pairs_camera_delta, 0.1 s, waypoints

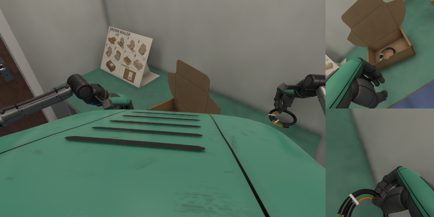R 499 1 842, 5 77 63, -3 -63 77, 5, tips 16 36 125, 20 57 125, 4 53 126, -12 49 121, -28 51 109. L -140 46 723, 5 78 62, -69 48 -54, 16, tips 15 -31 124, 21 -62 125, 4 -63 125, -13 -63 122, -27 -65 109. Base. Camera 668, -5 -77 -63

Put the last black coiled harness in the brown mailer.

R: position x=-45 y=+13 z=-30 rotation rx=-0.1 ry=+0.6 rz=+0.1 grip=-5 thumb thumb_x=+0 thumb_y=+29 thumb_z=-13 index index_x=+0 index_y=-16 index_z=-7 middle middle_x=+0 middle_y=-9 middle_z=-4 ring ring_x=+0 ring_y=-3 ring_z=-1 little little_x=+0 little_y=+1 little_z=+0 | L: position x=+0 y=+0 z=-1 grip=-1 thumb thumb_x=+0 thumb_y=-1 thumb_z=+0 index index_x=+0 index_y=+1 index_z=+0 middle middle_x=+0 middle_y=+0 middle_z=+0 ring ring_x=+0 ring_y=+0 ring_z=+0 little little_x=+0 little_y=+0 little_z=+0 | base forward=+0 left=+0 turn_left=+0.0
